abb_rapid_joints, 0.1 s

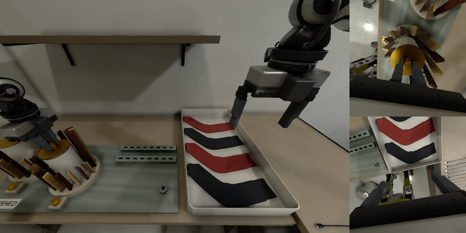R joints 129 51 -101 115 -60 98 -117, 353 -197 375, 0 0 -100, 0 -100 0, 110. L joints 107 80 -106 97 -87 91 -73, 401 449 224, 0 0 -100, 100 1 0, 20. Torso joints 437. Base. Camera 128 2 546, 82 2 -58, 2 -100 0
T_ROB_R: MoveAbsJ [129.3,51.2,-101.3,114.6,-59.8,97.8,-117.0], vmax, fine, tool0;
T_ROB_R: g_MoveTo 110.0;
T_ROB_L: MoveAbsJ [107.4,79.9,-105.8,96.9,-87.0,91.0,-72.7], vmax, fine, tool0;
T_ROB_L: g_MoveTo 20.2;
Set_torso [436.6];
Set_base [0.0,0.0,0.0];

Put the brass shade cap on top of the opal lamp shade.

T_ROB_L: MoveAbsJ [106.5,80.0,-106.1,97.0,-87.3,89.8,-72.6], vmax, fine, tool0;
T_ROB_L: g_MoveTo 0.0;
Set_base [-0.1,0.1,0.0];
